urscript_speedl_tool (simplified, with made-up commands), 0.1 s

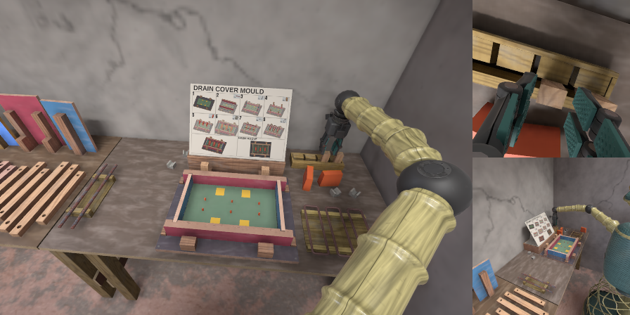R 432 621 766, 0 100 0, 100 0 -8, 43. Base. Camera 1492, 2 67 75, 100 -3 0

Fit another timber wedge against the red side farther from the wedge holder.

speedl(in_tool([0.002, 0.002, 0.075, 0.00, 0.00, 0.00]), a=5)
rq_move(157)
set_base([0.000, 0.000, 0.00])
